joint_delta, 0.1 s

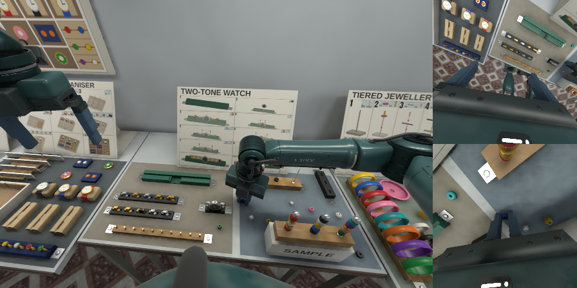R joints 75 39 -93 111 -105 83 107, 397 -128 14, 0 -1 -100, -54 -84 1, 15. L joints 114 57 -88 108 -71 106 -126, 403 259 289, 1 0 -100, 0 -100 0, 110. Torso joints 315. Base. Camera 114 -10 493, 76 -9 -64, -11 -99 0

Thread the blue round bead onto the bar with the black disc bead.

R508502505506509508497496 B500500500
